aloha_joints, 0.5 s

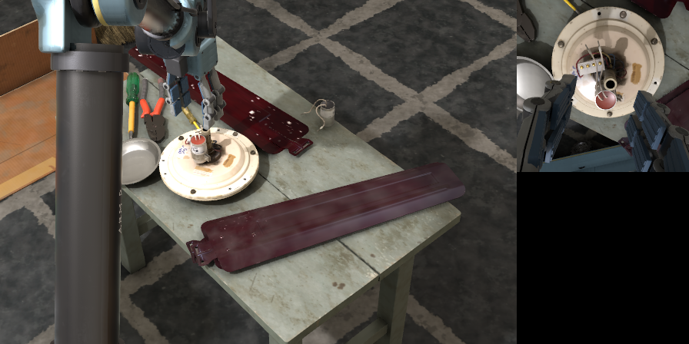R joints -91 39 132 -1 90 28, 251 739 655, 1 0 -100, 88 -47 0, 60. Camera 506 -399 1643, -9 70 -71, 100 9 -4
[-1.581, 0.678, 2.310, -0.018, 1.570, 0.497, 0.50]

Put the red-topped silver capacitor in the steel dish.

[-1.581, 0.715, 2.406, -0.017, 1.568, 0.483, 0.50]
